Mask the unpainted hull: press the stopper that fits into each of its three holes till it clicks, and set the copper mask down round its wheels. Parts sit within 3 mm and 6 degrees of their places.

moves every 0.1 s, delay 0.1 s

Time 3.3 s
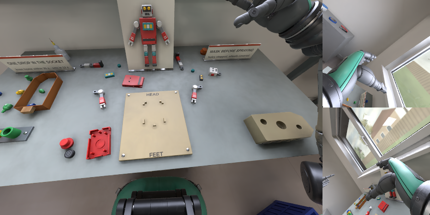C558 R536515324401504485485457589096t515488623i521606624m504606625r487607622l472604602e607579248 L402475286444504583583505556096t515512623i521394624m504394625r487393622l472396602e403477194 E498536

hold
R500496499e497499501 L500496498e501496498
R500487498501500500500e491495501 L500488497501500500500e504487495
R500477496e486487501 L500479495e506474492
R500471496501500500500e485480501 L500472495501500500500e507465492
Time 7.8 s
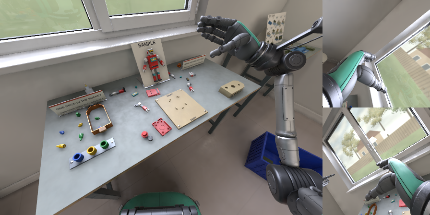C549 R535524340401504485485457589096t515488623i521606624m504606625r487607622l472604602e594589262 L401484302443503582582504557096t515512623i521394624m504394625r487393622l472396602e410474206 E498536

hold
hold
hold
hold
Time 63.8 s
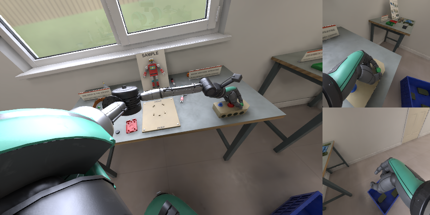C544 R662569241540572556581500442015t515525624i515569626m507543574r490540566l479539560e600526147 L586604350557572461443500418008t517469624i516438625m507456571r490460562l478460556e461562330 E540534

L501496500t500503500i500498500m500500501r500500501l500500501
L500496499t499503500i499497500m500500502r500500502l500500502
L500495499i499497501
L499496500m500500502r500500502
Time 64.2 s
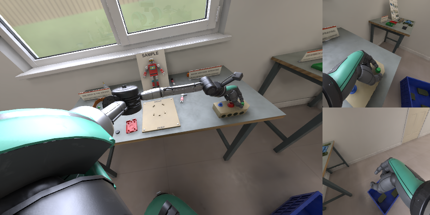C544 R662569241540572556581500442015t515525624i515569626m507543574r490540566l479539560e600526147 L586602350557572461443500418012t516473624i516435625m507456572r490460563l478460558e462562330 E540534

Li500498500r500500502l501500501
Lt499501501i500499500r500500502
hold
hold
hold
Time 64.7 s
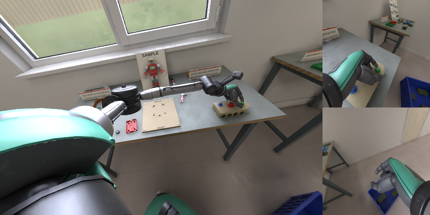C544 R662569241540572556581500442015t515525624i515569626m507543574r490540566l479539560e600526147 L586602350557572461443500418015t515474625i515432625m507456574r490460566l479461559e461561330 E540534

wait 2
L502500501t500497500i500501500e503496501
L504500503t500493499i500505499r500500499
L504499502t500496500i500502500r500500501
Lt500495500i500504500
L500500500t500496500i500503500r500500501
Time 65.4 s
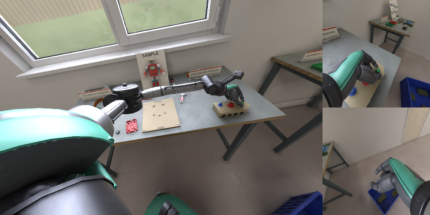C544 R662569241540572556581500442015t515525624i515569626m507543574r490540566l479539560e600527147 L587602351557572461443500418009t515469624i515435625m507456574r490460565l479461559e463560330 E540534

Lt500495500i500505500
Lt500495500i500504500
Lt500495500i501504500
Lt500498499i500502499
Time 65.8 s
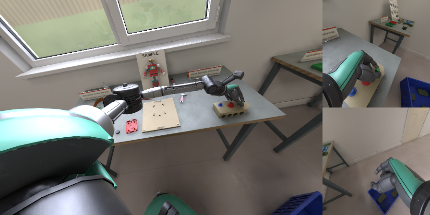C544 R662569241540572556581500442015t515525624i515569626m507543574r490540566l479539560e600527147 L587602351557572461443500418002t515465625i515439626m507456574r490460566l479460559e463560330 E540534

Lt500494498i501506498m500500499r500500499
Lt500490496i501510497m500500497r500500497l500500497
Lt501489496i502511497
L500498500t502489496m500500497r500500497
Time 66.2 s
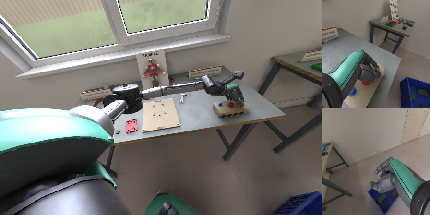C544 R662569241540572556581500442015t515525624i515569626m507543574r490540566l479539560e600527147 L587602351557572461443500418001t515464624i516440625m507456572r490460565l479460558e463560330 E540534

L500496501m500500497r500500497l501499498
L502495503m500500497r500500497l501499498
L504497506i501511496m500500497r500500497l501499498
L504498504m500500497r500500497l500500498
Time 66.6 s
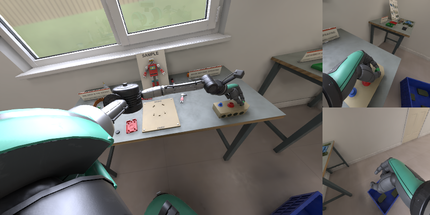C544 R662569241540572556581500442015t515525624i515569626m507543574r490540566l479539560e600527147 L588601351557572461443500418000t515463624i516440625m507456569r490460561l479460555e463560330 E540534

L502499502
Lm500500497r500499498l500500498
hold
hold
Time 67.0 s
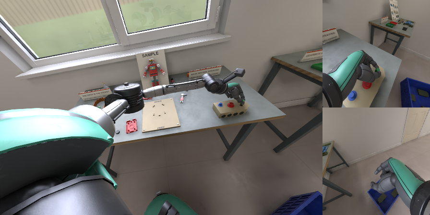C544 R662569241540572556581500442015t515525624i515569626m507543574r490540566l479539560e600527147 L589601353557572461443500418000t515464624i516441625m507456565r490460558l479459553e465560330 E540534

Lm500499498r500499499l500499499
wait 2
L500501499r499499499
L499502498
L499503498
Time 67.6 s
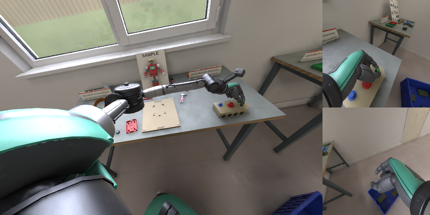C544 R662569241540572556581500442015t515525624i515569626m507543574r490540566l479539560e600527147 L589601352557572461443500418001t515464624i516441625m507455562r490458557l478458551e465560330 E540534

L499503499
L500504500
L500505500
L500505500
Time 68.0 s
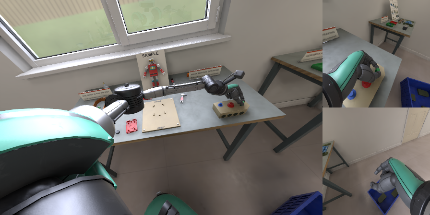C544 R662569241540572556581500442015t515525624i515569626m507543574r490540566l479539560e600527147 L589602352557572461443500418001t515464624i516441625m507455562r490458556l478458551e464561330 E540534

L500504500
L500502500
hold
hold
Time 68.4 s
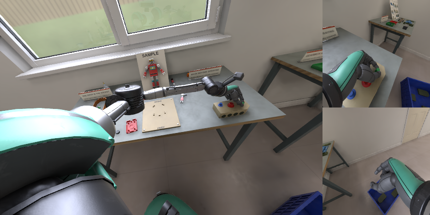C544 R662569241540572556581500442015t515525624i515569626m507543574r490540566l479539560e600527147 L589604352557572461443500418001t515464624i516441625m507455562r490458556l478458551e465561330 E540534

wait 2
Lt501494499i501505499
Lt500499500i500501500
Lt500501500i500499500
Lt500501500i500499500
Lt500502499i500498499
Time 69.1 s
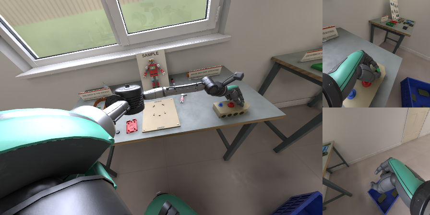C544 R662569241540572556581500442015t515525624i515569626m507543574r490540566l479539560e600527147 L589604352557572461443500418003t515465625i516440626m507455562r490458556l478458551e465561330 E540534

Lt500503500i499497500
Lt500504500i499496500
Lt500504500m500500502r500501502l500501502
Lt500503500i500499500m500501507r500501506l500501503
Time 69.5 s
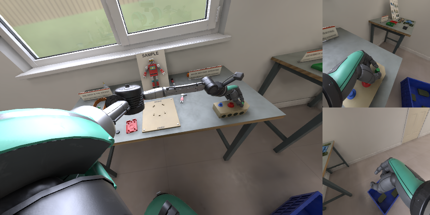C544 R662569241540572556581500442015t515525624i515569626m507543574r490540566l479539560e600527147 L589604352557572461443500418007t515468624i515436625m507455562r490458556l478458551e465561330 E540534

Lt500502500m500501505l501503504
Lm499501507l501501505
Lm499500505r500500502
L500498500t500501500m499500505r500500502l500500503
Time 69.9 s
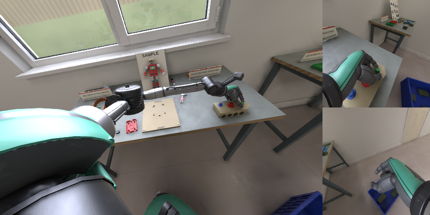C544 R662569241540572556581500442015t515525624i515569626m507543574r490540566l479539560e600527147 L589604352557572461443500418010t515471624i515435625m507456569r490459562l479461556e465561330 E540534

L500494500m500500502r500500502
L498490498m500500502r500500502l500500502
L496488495
L494491492r500501501
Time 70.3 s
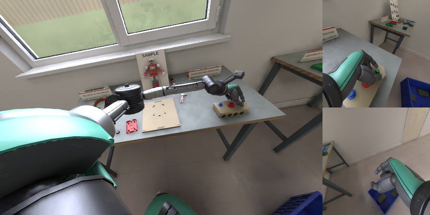C544 R662569241540572556581500442015t515525624i515569626m507543574r490540566l479539560e600527147 L588602352557572461443500418011t515472624i515435625m506457573r490459565l478461559e464561330 E540534

L494497492
L495502494
L498505497
L499506499
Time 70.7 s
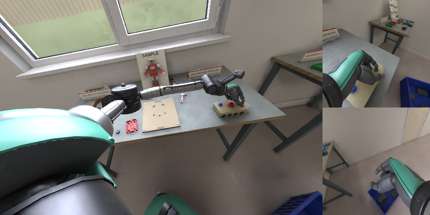C544 R662569241540572556581500442015t515525624i515569626m507543574r490540566l479539560e600527147 L586600349557572461443500418011t515472624i515435625m506456574r490460566l478461560e461561330 E540534

L500510500
L499513499i499499500
L499517499
L499517499i498497501
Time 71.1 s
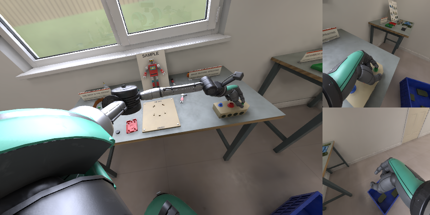C544 R662569241540572556581500442015t515525624i515569626m507543574r490540566l479539560e601527148 L587601349558572461443502418010t515472624i516437625m506456574r490460566l478461560e461561330 E540534

L499517499
Li497496501
Li497495501
Li496494502
L499516498
L499512498i496493502
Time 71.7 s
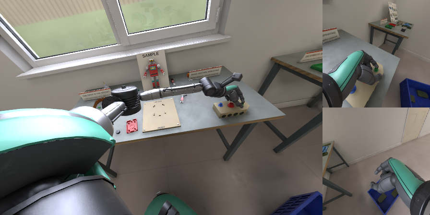C544 R662569241540572556581500442015t515525624i515569626m507543574r490540566l479539560e601527148 L587601350559571462443503418010t515472624i516438624m506456574r490460566l478461560e462562330 E540534

L499507499
L499500499i496492501e501494503
L499492500
L495482504
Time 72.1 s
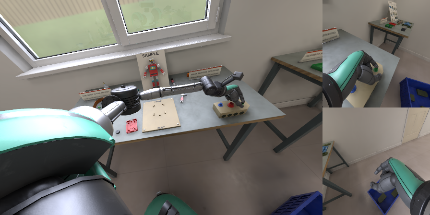C544 R662569241540572556581500442015t515525624i515569626m507543574r490540566l479539560e600527148 L586600349558572461443501418011t515472624i515436626m506456574r490460566l478461560e461561330 E540534

L488473510i499499500
L473476520i500504499
L461484529500499500500t501503500i501502499
L454493534499495501500t501508500i501495499e464489500
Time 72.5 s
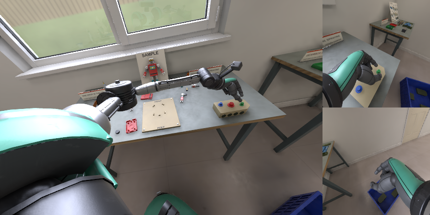C544 R662568241540572556581500442015t515525624i515569626m507543574r490540566l479539560e600526147 L581592353557572461443500418013t515472624i514431626m506456574r490460566l478461560e456557332 E540534

L453497535498491501500t500513500i500488500e464489499
L452499534498486502500t500516500i500484500
L452500534498482502500t500518500i500483500
L452498533499480503500t500518500i500483500
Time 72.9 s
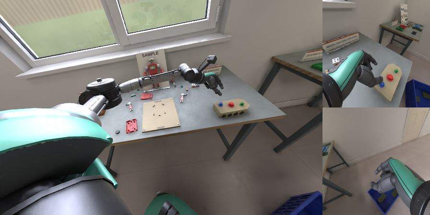C544 R662569241540572556581500442015t515525624i515569626m507543574r490540566l479539560e600526147 L563591366560573467453498412031t515484624i515421626m506456574r490460566l478461560e442553331 E540534

L452500533499480503500t500518500i500483499
L452500533498480503500t500516499i500485498
L452500534498480503500t500510498
L452499532498480503500e479489493
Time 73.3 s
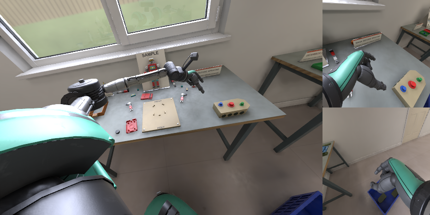C544 R662568241540572556581500442015t515525624i515569626m507543574r490540566l479539560e600526147 L544590380565574483480495402065t515508624i515398625m506456574r490460566l478461560e430550328 E540534

L451500530499480503500
L449500527499480503500
L448500525498481503500
L446499522498481503500
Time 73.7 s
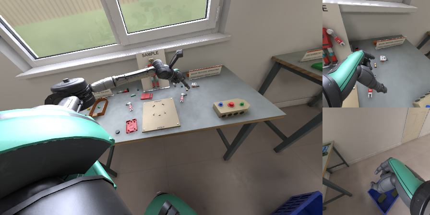C544 R662568241540572556581500442015t515525624i515569626m507543574r490540566l479539560e600526147 L524590393564577499508492401072t515512623i515394624m506456574r490460566l478461560e421546325 E540534

L445499519498480503500
L444499516499480503500
L444500513498480503500
L444500509498480503500
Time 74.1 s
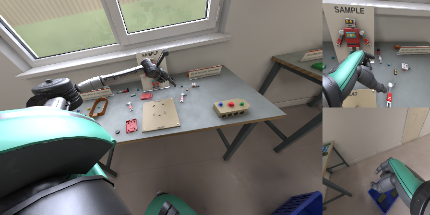C544 R662568241540572556581500442015t515525624i515569626m507543574r490540566l479539560e600526147 L502590402560579514534491407072t515512623i515394624m506456574r490460566l478461560e413543320 E540534

L443499506498480503500
L442499504498480503500
L443499501498480503500
L443499497498480503500
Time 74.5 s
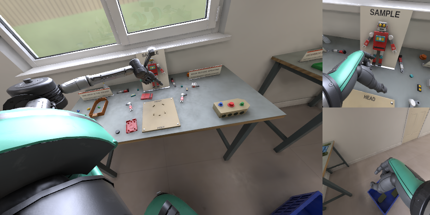C544 R662568241540572556581500442015t515525624i515569626m507543574r490540566l479539560e600526147 L479590405551582527559490420072t515512623i515394624m506456574r490460566l478461560e406538314 E540534

L443500494498480503500
L443500492498480503500
L443500490498480503500
L444499487498480503500e487491483
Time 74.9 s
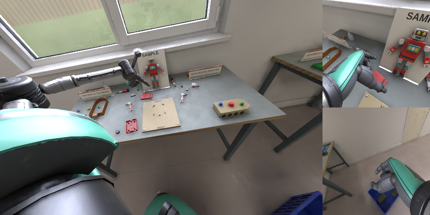C544 R662568241540572556581500442015t515525624i515569626m507543574r490540566l479539560e600526147 L456590404539584538579491440072t515512623i515394624m506456574r490460566l478461560e400533308 E540534

L445500485498480503500e489491484
L445499485499480503500e490490484
L444501483498480504500e491489484
L445499484498480503500
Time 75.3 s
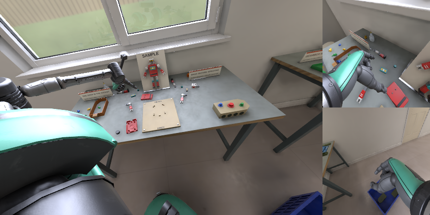C544 R662569241540572556581500442015t515525624i515569626m507543574r490540566l479539560e600527147 L433591399524586545593493464072t515512623i515394624m506456574r490460566l478461560e396529301 E540534

L446499484498480503500
L445500484498480503500
L445500484498480503500
L445501484498481503500
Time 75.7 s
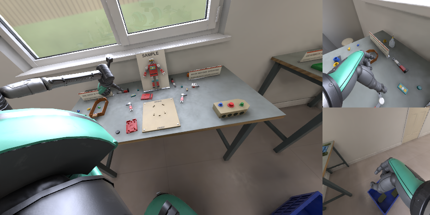C544 R662569241540572556581500442015t515525624i515569626m507543574r490540566l479539560e600527147 L410591392508588547599497491072t515512623i515394624m506456574r490460566l478461560e393525295 E540534

L446504484498483503500
L448511485499489502500
L453519486
L468526491500499500500
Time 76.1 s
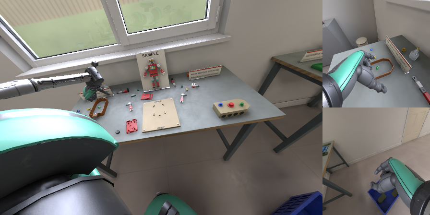C544 R662569241540572556581500442015t515525624i515569626m507543574r490540566l479539560e600527147 L388593386494589545599500513072t515512623i515394624m506456574r490460566l478461560e391522291 E540534

L484528495
L497520499
L500508500
hold
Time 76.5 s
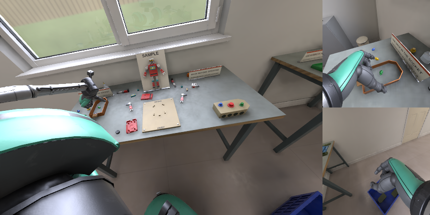C544 R662569241540572556581500442015t515525624i515569626m507543574r490540566l479539560e600527147 L380603383494589545599500514072t515512623i515394624m506456574r490460566l478461560e391522291 E540534

hold
hold
hold
Lm500500501
Li502500500m500499511r500501505l501501501
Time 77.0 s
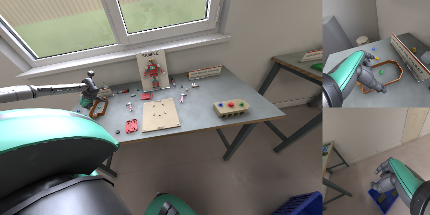C544 R662569241540572556581500442015t515525624i515569626m507543574r490540566l479539560e600527147 L380603383494589545599500514072t515512623i515394624m506456574r490460566l478461560e391522291 E540534

Li504500500m498487533r499499525l502505512
Li505499500m498457546r497473550l499491538
Li504497499m498443536r498439548l493458546
Lm500453515r499440527l491437528
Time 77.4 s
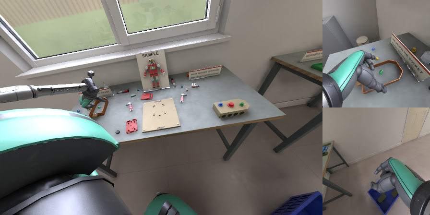C544 R662569241540572556581500442015t515525624i515569626m507543574r490540566l479539560e600527147 L380603383494589545599500514083t515512623i519397625m504430619r489448608l479460589e391522291 E540534

Li501497499m500476502r500465505l495450505
Lm500491500r500485498l499474494
Lm500497500r500492499
Ll500496498
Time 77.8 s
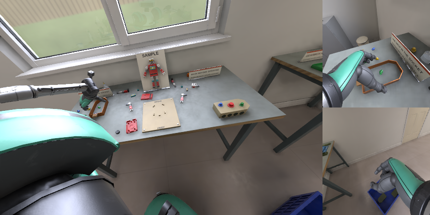C544 R662569241540572556581500442015t515525624i515569626m507543574r490540566l479539560e600527147 L380603383494589545599500514096t515512623i521397625m504394626r488397622l472400604e391522291 E540534

Ll500496498
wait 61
L500501501
L499509505
L498518509
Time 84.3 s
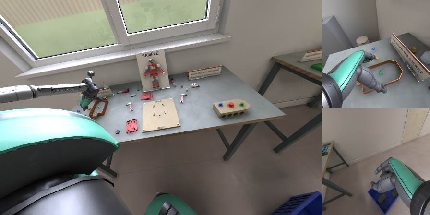C544 R662569241540572556581500442015t515525624i515569626m507543574r490540566l479539560e600527147 L380603383494589545599500514096t515512623i521396625m504394625r488393622l472395602e391522291 E540534

L499522508
L500520504
L500512500
hold
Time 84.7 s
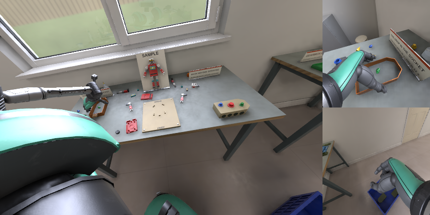C544 R662569241540572556581500442015t515525624i515569626m507543574r490540566l479539560e600527147 L379610386494589545599500514096t515512623i521396625m504394625r488393622l472395602e393525296 E540534

hold
Lt500492502i500502501m500503500r500503500l500502501
Lt500486502i500508501m500508500r500509500l500506504
Lt500485501i500511500m500512500r500512500l500508504
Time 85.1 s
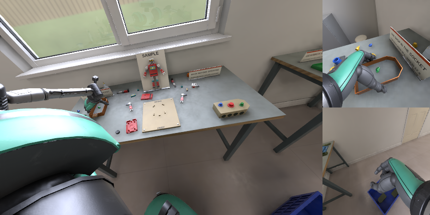C544 R662569241540572556581500442015t515525624i515569626m507543574r490540566l479539560e600527147 L379612386494589545599500514096t515510623i521397625m504394625r488394622l472396602e393526296 E540534

Lt500495500i500511500m500512500r500512500l500507504
Li500497500m500498500r500503500l500501500
Lt499491502i500498501m500496500l500499500
Lt499485502i500501501m500498500r500499500l500496498
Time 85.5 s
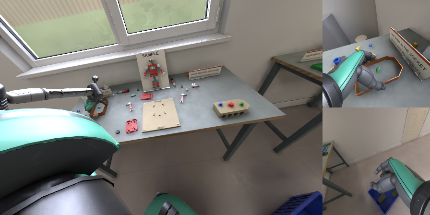C544 R662569241540572556581500442015t515525624i515569626m507543574r490540566l479539560e600527147 L379612386494589545599500514084t516504624i521405626m504405625r488406622l472403606e393526296 E540534

Li500505501r500502500l500503501
L500498500i500507501m500503500l500499499
L500487500l500498499
L500473499r500504501l500504502e494495487
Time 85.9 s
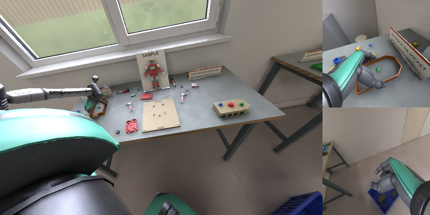C544 R662569241540572556581500442015t515525624i515569626m507543574r490540566l479539560e600527147 L379611386494589545599500514083t516500625i521402626m504402625r488403621l472402605e393526296 E540534

L503457497l500503502
L510448495l500497498
L523450493r500502500l500497499
L537459492500501500500i500506501l500501501
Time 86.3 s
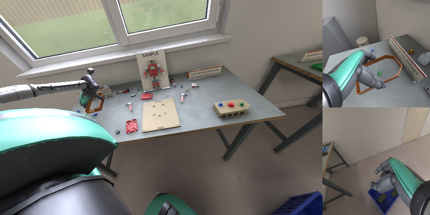C544 R662569241540572556581500442015t515525624i515569626m507543574r490540566l479539560e600527147 L381597385494589545599500514082t516500625i521403626m504402625r487404622l472401605e391522290 E540534

L550475491500506500500
L556488490500511500500
L559497489500514500500
L559499488500516500500
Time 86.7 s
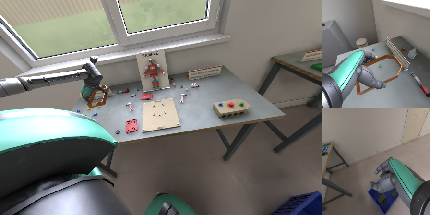C544 R662569241540572556581500442015t515525624i515569626m507543574r490540566l479539560e600527147 L398585381497589546600500507082t516500625i521403626m504402625r487404622l472402606e390520287 E540534

L560499488499516499500
L559499489499517499500
L559499490500517500500e504509512
L559500490500516500500
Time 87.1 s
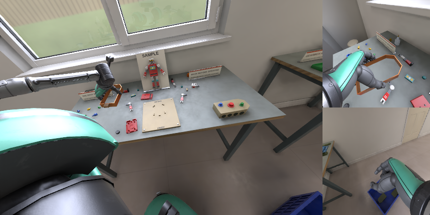C544 R662569241540572556581500442015t515525624i515569626m507543574r490540566l479539560e600527147 L422585377507589545599500485082t516500625i521403626m504402625r487404622l472402606e391520289 E540534

L560500490500516500500
L559500490499516499500
L559500490500517499500
L559500490500517499500
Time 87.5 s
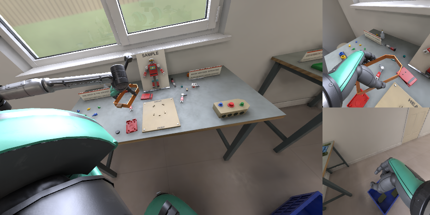C544 R662569241540572556581500442015t515525624i515569626m507543574r490540566l479539560e600527147 L446585373516589542593500464082t516500625i521403626m504402625r487404622l472402606e393525297 E540534

L559500491500516500500
L559500491500516500500
L559500491500516500500
L559501491500516500500
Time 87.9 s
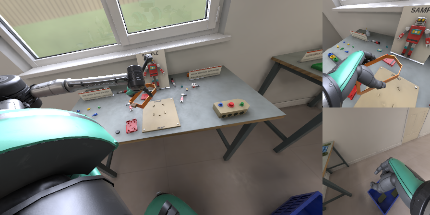C544 R662569241540572556581500442015t515525624i515569626m507543574r490540566l479539560e600527147 L470585369525589538583500444082t516500625i521403626m504402625r487404622l472402606e400532307 E540534

L560501491500516500500
L560501491500516500500
L559500492500516499500r501503500e536519524
L559500492500517499500e536517521
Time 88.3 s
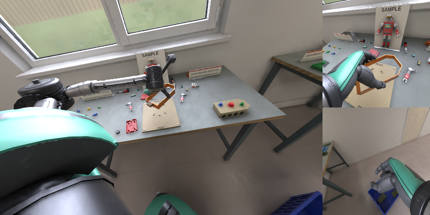C544 R662569241540572556581500442015t515525624i515569626m507543574r490540566l479539560e600527147 L494585365532589531568501427082t516500625i521403626m504402625r487404622l472402606e412542319 E540534

L559500492500517500500e538517519
L560501491500516500500e540518517
L560501492500516499500e541514515
L559501492500516499500
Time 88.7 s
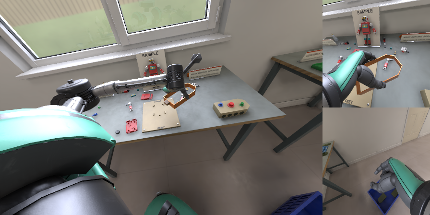C544 R662569241540572556581500441015t515525624i515569626m507543574r490540566l479539560e600527147 L518586362539589523550500413082t516500625i521403626m504403625r488404621l472402606e427549327 E540534

L559501492500516500500
L559499492500516500500
L559500492500516500500
L559501492500516499500e542503503
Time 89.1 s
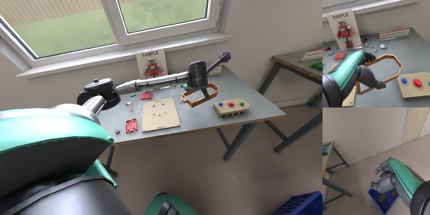C544 R662568241540572556581500442015t515525624i515569626m507543574r490540566l479539560e600526147 L542586358543589513530500405082t516500625i521403626m504403625r488404621l472402606e444554331 E540534

L559503492500513499500e545502500
L558505492500509499500e547502497
L552514492500505500500
L544524494
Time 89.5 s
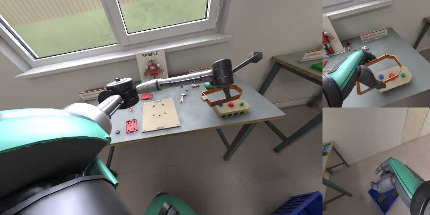C544 R662569241540572556581500441015t515525624i515569626m507543574r490540566l479539560e600527147 L566587355545589505512500401082t516500625i521403626m504403625r488404621l472402606e462555332 E540534

L526529497
L510527499
L500517500
hold
